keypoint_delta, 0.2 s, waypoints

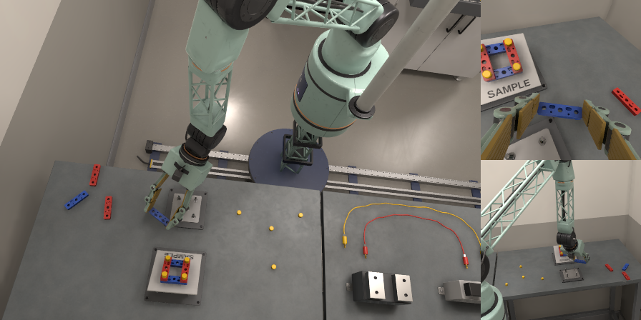R -128 1136 325, -40 75 -52, -81 -2 59, 81. Base. Camera 1226, 11 90 42, 99 -12 0

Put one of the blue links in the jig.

R519498526555499507544502442 B501500500
